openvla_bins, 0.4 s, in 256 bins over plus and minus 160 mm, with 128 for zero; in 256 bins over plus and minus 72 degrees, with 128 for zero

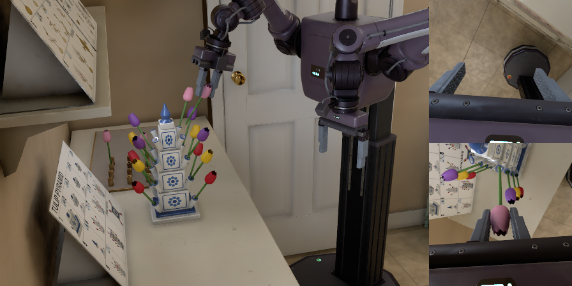R -26 -141 1440, -26 92 31, 82 4 57, 30. L 317 30 1295, 5 92 40, -60 -29 75, 110. Base. Camera 852, -5 -92 -40

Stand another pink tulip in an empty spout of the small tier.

125 133 130 128 128 128 61 128 128 128 128 128 128 255 128 128 128
